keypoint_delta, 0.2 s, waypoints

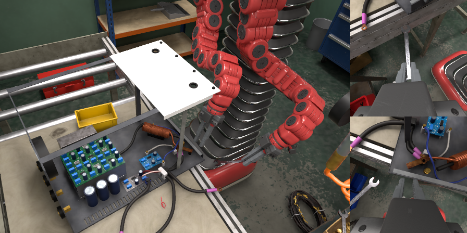R 144 856 701, -31 90 -31, -70 0 71, 19. L 321 892 644, -59 81 -5, -7 0 100, 9. Camera 916, 4 72 69, 100 -6 0

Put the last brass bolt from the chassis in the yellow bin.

R489491500484499506492499512 L500500500501500491499500509
